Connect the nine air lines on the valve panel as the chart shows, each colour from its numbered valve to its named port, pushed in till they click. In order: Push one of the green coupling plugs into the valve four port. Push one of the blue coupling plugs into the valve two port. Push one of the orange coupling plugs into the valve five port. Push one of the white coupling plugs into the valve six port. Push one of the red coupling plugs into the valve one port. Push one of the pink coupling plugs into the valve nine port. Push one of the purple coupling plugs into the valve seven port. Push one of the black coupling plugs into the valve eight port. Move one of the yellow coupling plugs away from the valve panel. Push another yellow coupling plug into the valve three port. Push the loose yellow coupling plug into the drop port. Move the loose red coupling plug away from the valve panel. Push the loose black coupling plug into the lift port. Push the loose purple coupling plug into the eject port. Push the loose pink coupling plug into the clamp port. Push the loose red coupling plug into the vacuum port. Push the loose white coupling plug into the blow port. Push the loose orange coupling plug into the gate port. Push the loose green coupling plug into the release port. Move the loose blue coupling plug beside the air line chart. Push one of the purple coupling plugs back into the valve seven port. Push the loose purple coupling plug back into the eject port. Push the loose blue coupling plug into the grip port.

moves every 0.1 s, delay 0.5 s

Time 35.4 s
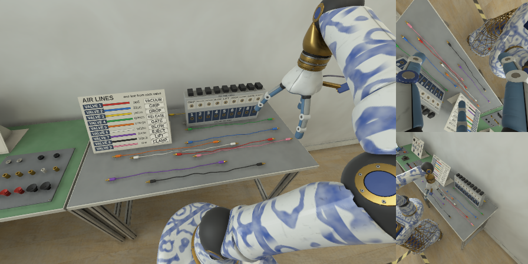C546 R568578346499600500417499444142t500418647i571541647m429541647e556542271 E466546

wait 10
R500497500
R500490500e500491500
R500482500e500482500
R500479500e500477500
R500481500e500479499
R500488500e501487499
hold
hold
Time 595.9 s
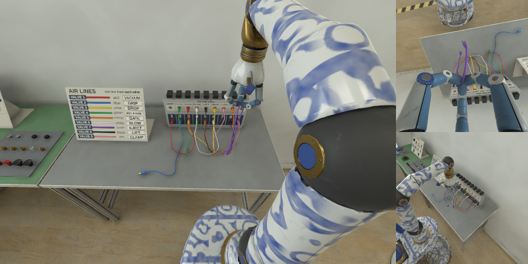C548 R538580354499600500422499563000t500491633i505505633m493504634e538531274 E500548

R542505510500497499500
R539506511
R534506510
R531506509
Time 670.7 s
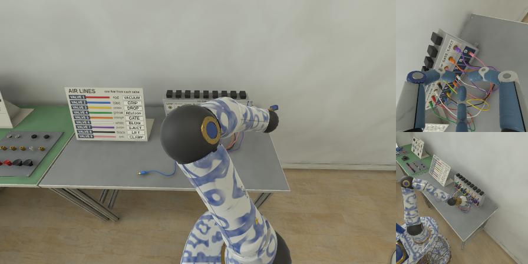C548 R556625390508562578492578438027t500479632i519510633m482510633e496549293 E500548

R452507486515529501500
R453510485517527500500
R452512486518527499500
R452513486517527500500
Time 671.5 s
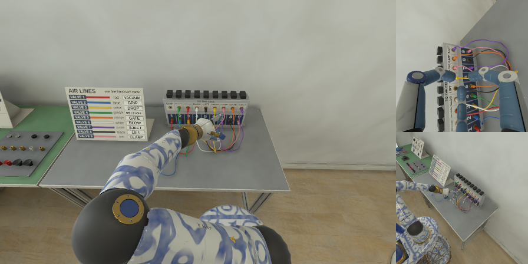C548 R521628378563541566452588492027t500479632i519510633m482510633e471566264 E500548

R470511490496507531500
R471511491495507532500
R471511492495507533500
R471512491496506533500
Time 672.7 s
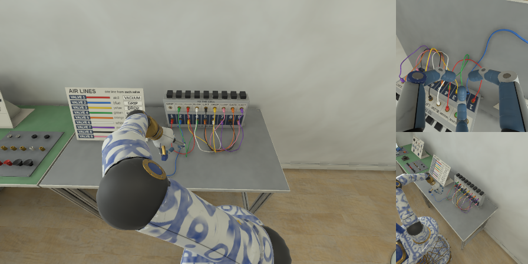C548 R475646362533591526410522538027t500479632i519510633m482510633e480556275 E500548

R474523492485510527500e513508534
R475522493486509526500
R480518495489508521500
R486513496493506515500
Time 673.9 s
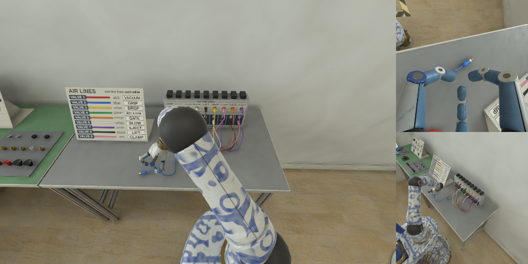C548 R445669352448584484435474571027t500479632i519510633m482510633e494559306 E500548

R478514494501510497500
R478514494501511497500
R480517495501510497500
R483519495501508498500
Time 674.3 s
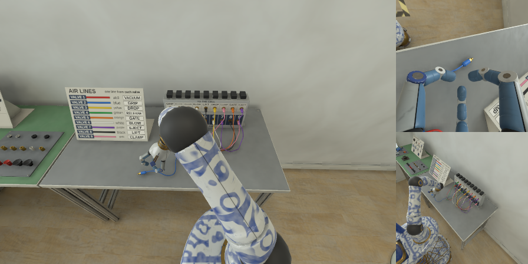C548 R445669352448584484435473571027t500479632i519510633m482510633e494559306 E500548

R489518497501505499500
R495516499e492510501
R499509500
R500503500
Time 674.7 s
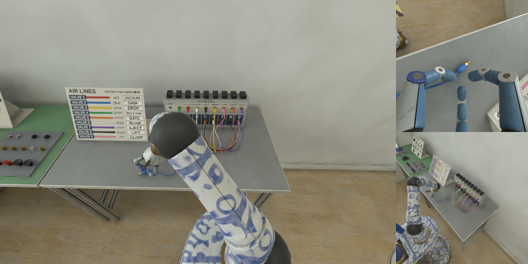C548 R438674350450586492444475579027t500479632i519510633m482510633e489561304 E500548

hold
hold
Rt500502500i497499500m503499500
Rt500508500i495498500m504498500
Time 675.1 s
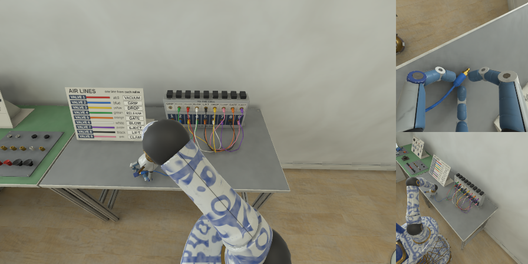C548 R433682349451587496450475583027t500479632i519510633m482510633e485565303 E500548

R500500500t500507500i495498500m504498500
Rt500504500i495497500m504497500
Rt500503500i495497500m504497500
Rt500500499i498499498m502499498
Rt500503497i495497496m505498496
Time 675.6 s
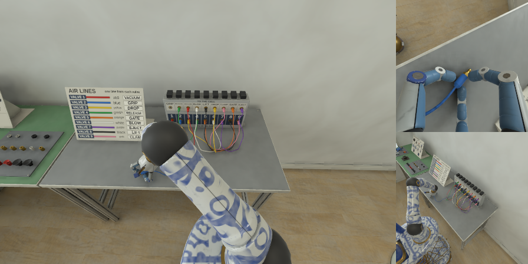C548 R433683349451587497450475583026t500479632i518510633m482510633e484566303 E500548

Rt500505496i492495494m508496494
Rt500506496i493496495
Rm506495495
R500501500i495497497
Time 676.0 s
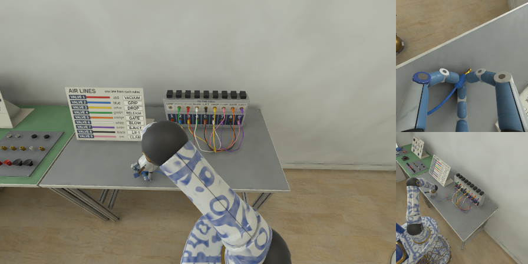C548 R433683349451587497450475583015t500485633i513508633m486508633e484566303 E500548

Rt500504497i497498499m504496496
Rt500503498i499499501m503496498
Rt500504497i498499500m504495496
Rt500505497i497498500m505495496
Rt500505496m506494495
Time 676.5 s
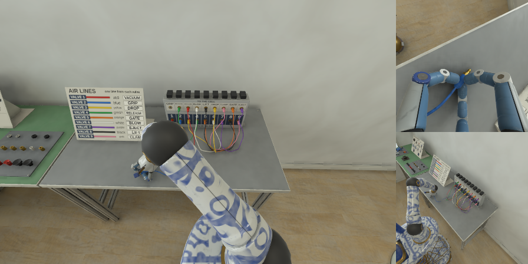C548 R433683349451587497450475583011t500486632i511506630m488508631e484566303 E500548

hold
R501499500t500506495i496497498m507493494
R505489501t500508494i494496497m509492492
R509476503500502500500t500507495i495497498m507493493
R513464508500508500500t500505496i498499500m505493495
R515459514500515501500t500506496i498499500m506493494
R515461517500521502500t500507495i497498499m507492493
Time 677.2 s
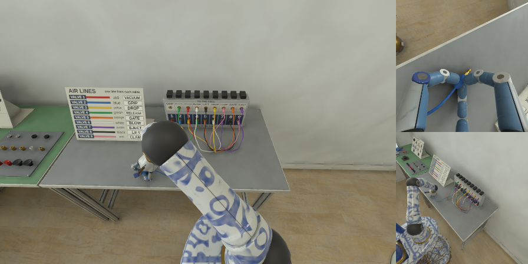C548 R432683350451587497450475583010t500486631i510506630m488507631e484566304 E500548

R513466518501525502500t500508494i496497498m509491492e512479480
R512468519501527502500t500509494e509482478
R511469519501527502500
R512470520501527502500
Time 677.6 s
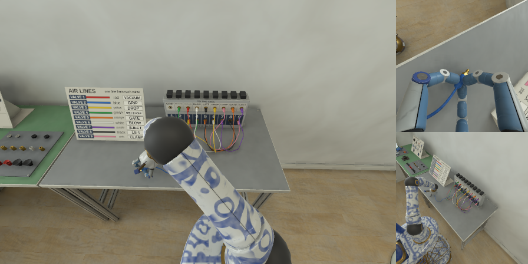C548 R436674351450587499454475585009t500486631i509505629m488507631e488560301 E500548

R512471521502527502500
R512476522503527503500m509490491
R512482525505527503500
R512490528506527502500
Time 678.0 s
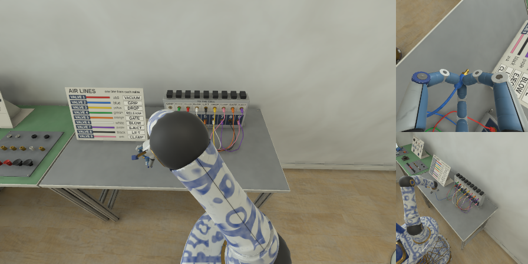C548 R442659359450585517486473595009t500486631i509505630m488507631e494550293 E500548

R512495530507526502500t500509493i497497499
R513497532507527502500
R513497532508527503500
R512497531508526502500
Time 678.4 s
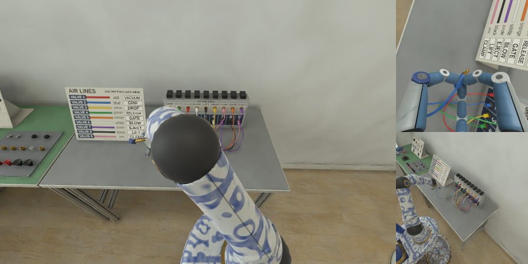C548 R447647368457583536524472593009t500486631i509505630m488507631e497546285 E500548

R513497533508526502500
R512499537508524502500t500510493i498498500m509489491
R513502542507521502500
R512507546505514501500
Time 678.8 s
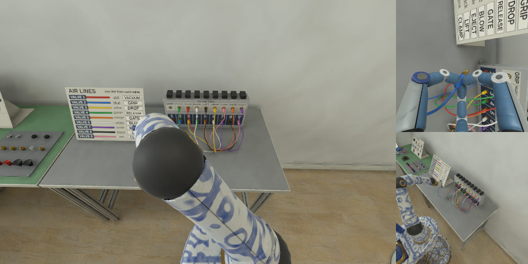C548 R453644381472578557558467574009t500486631i509505630m488507631e489550281 E500548

R509510546503507500500e490537534
R506508539e498525533
R503505529
R502502516
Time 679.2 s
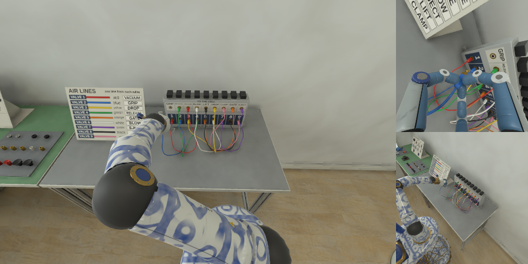C548 R459642396493570571582464545009t500486631i509505630m488507631e471567276 E500548

Rt500510492i499498501m509488490
Rt500507494i502500502m506492493
hold
Rt500508494
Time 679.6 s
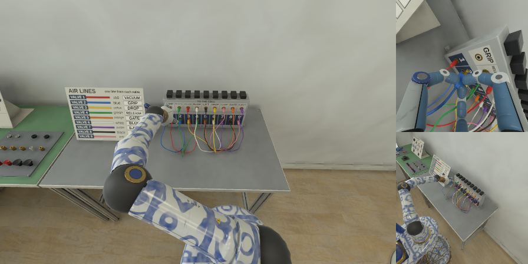C548 R462644413502567574587463532009t500486631i509505630m488507631e465583288 E500548

Rm506492494
hold
R500500501
R499499505504500500500
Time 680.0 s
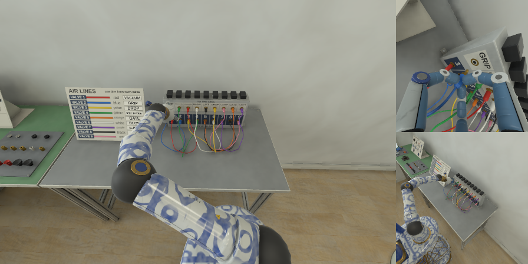C548 R463645418502567574587462532009t500486631i509505630m487506631e466584292 E500548

R499499509507500500500
R499499510506499500500
R499499510
R500499510501500500500
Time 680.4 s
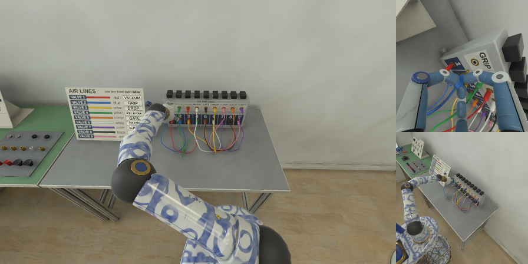C548 R463645418502567574587462532011t500486631i511505632m487506631e466584292 E500548

R500500510501500500500t500506497i492497494m509496495
R500501508
R500500506
R501500507t500507497m510494494
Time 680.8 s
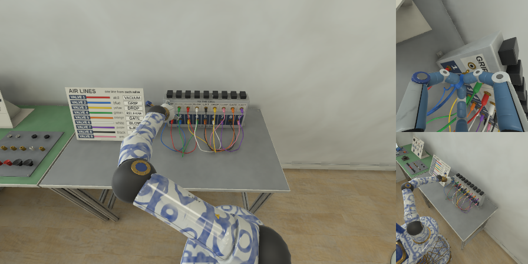C548 R463645421501562579587460530011t500486631i511505632m487506631e466586293 E500548

R501500507t500508496i493496496m511494493
R501500506t500509495i493496496m512493492
Rt500510494i493496496m514492491
hold
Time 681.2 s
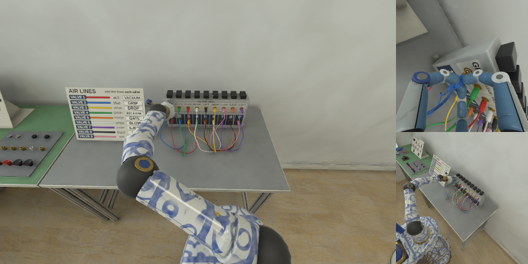C548 R462645425501561579587460529010t500486631i509505630m488507631e466588296 E500548

hold
hold
hold
hold
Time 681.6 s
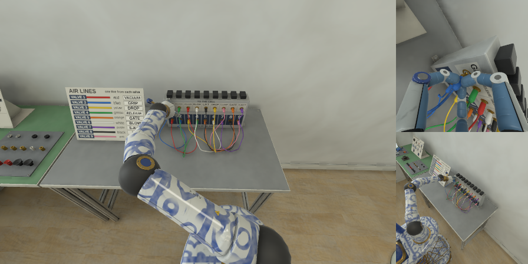C548 R462644426501561579587460530008t500486632i506503627m487507632e467588297 E500548

Ri496498499
Rt500510494m513493491
R500500502502500500500t500512492i493496497m516491488
R501499502507500500500t500513491i492496496m517491487
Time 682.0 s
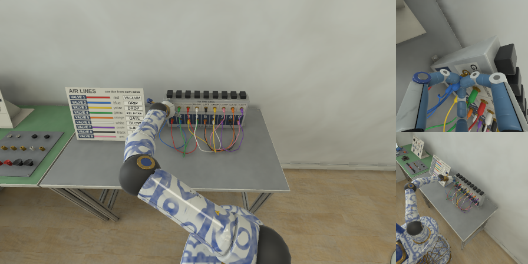C548 R462644426501561579587460530006t500486632i505502626m487507633e467588297 E500548

R501499502511500500500
R501499503510500500500i492495495
R502499505507500500500
R502498507
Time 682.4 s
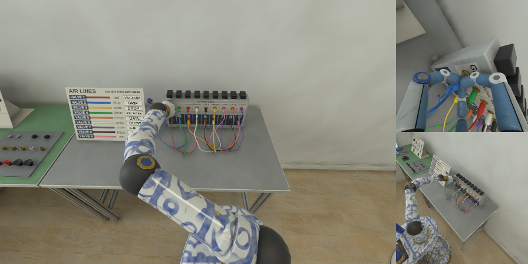C548 R462644427501561579587460529006t500487633i505503626m487507633e467589297 E500548

hold
R501499507
R501499506
hold
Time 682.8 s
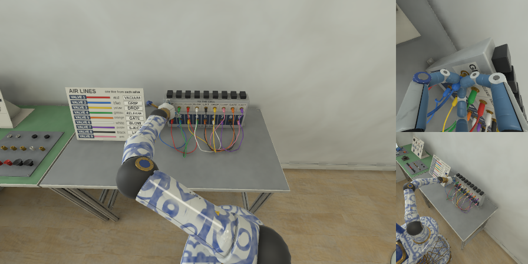C548 R462644427501551586587457524006t500486633i504503627m487507633e466588296 E500548

hold
Rt500513491i494497498m517491487
R502499504t500507494i500500502m511494492
R502499502t500499498i508505506m502500497
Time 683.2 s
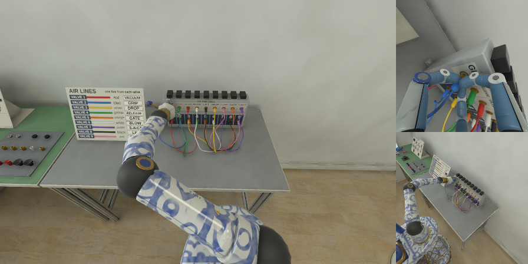C548 R462644428501550587587456524006t500486633i503502625m487507633e466588296 E500548

R501499499501500500500t500496499i513507507m498502499
R501501495506500500500t500496500i513508507m497503500
R500503489511500500500t500496500i507504503m496502500
R499503485514500500500t500498500m496502501e520469508
R497502485514500500500t500500501e510485504
R497503486514500500500t500501500e498501498
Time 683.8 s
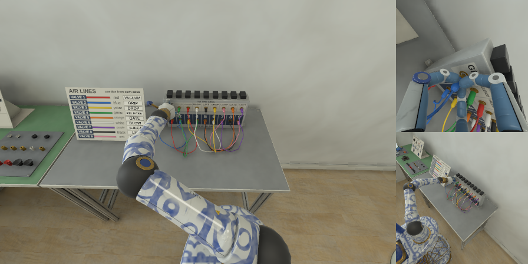C548 R463644427501549587587456523007t500485633i504502627m487507633e467587296 E500548

R498503488513500500500m501500500e492510495
R499502492509499500500m501499500
hold
hold
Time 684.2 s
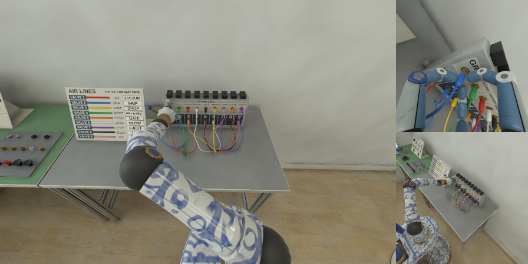C548 R463644424502538593587453517021t500481632i516509633m484509632e471578297 E500548

hold
hold
Rt500502500i497499500m503499500
Rt500505500i495497500m505498500
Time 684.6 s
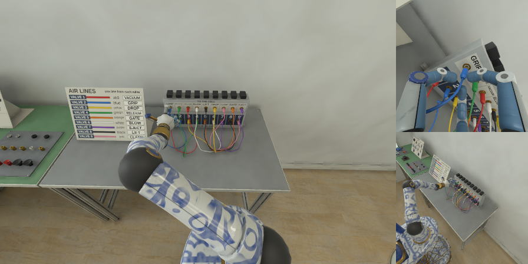C548 R462645419502521598587451509021t500482633i516509633m483510633e470579296 E500548

Rm505498500
R500500500t500504500i495497500m504497500
Rt500504500i495497500m504497500
Rt500504500i495497500m504497500
Rt500504500i495497500m505497500
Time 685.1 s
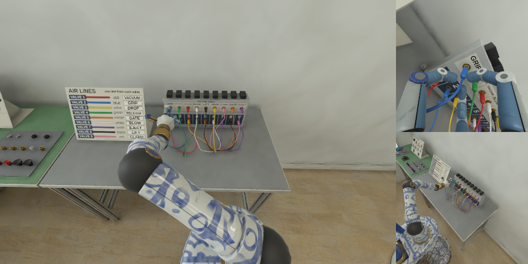C548 R462645419501521598587451509018t500483632i515509633m485509633e470580296 E500548

Rt500505500i495497499m505497499
Rt500505500i495497499m505497499
Rt500501500i494497499m501499499
Rt500501499i498498498m502498498
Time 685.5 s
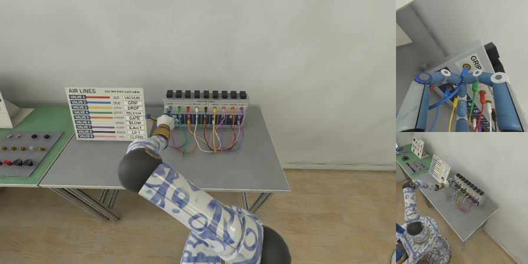C548 R462645419501521598587451509006t500489632i509505633m490506633e470580296 E500548

Rt500510492i487492487m514491488
Rt500519484i477487474m524486475
Rt500524479i472484464m529483465
hold
Rm528484467
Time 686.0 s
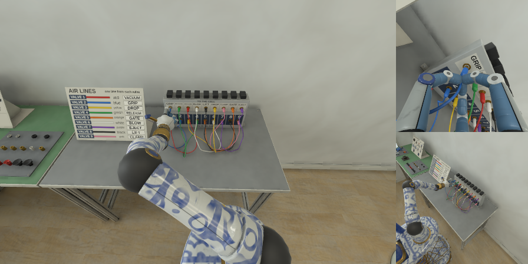C548 R462645419501521598587451509000t500491634i505504635m492505634e470580296 E500548

R500500501i473484466
R501500504
R501500507
R501500509m528483467
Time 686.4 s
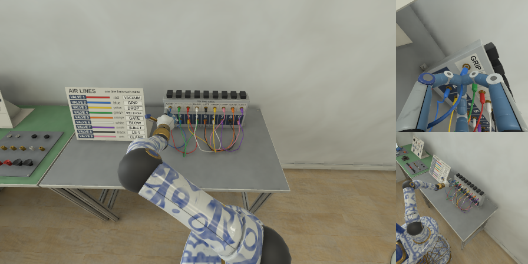C548 R462645419501521598587451509000t500493632i504502633m493504633e470580296 E500548

R502499511
R502499513
R503499514
R503499515
R503499516
